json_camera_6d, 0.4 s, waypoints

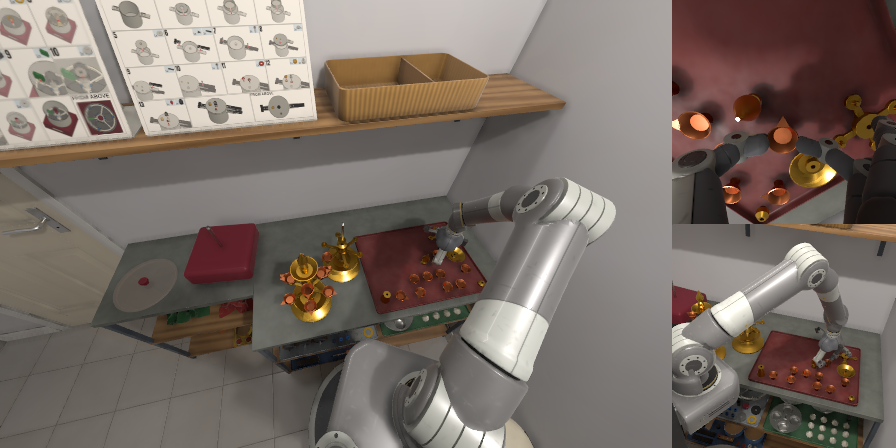R 457 133 1004, 2 60 80, 49 -71 52, 32, tips 0 -30 158, 30 115 164, 0 25 160, -30 117 163. Base. Head 18 50. Camera 908, 0 -64 -77
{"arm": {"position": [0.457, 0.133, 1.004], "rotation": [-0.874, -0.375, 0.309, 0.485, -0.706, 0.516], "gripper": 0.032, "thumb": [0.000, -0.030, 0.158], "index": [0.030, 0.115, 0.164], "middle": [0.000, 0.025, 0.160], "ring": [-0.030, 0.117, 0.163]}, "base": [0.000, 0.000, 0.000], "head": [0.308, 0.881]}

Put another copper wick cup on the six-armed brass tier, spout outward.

{"arm": {"position": [0.395, 0.053, 0.966], "rotation": [-0.839, -0.387, 0.383, 0.540, -0.677, 0.499], "gripper": 0.017, "thumb": [0.000, -0.025, 0.156], "index": [0.030, 0.105, 0.171], "middle": [0.000, 0.017, 0.157], "ring": [-0.030, 0.111, 0.168]}, "base": [0.000, 0.000, 0.000], "head": [0.307, 0.880]}
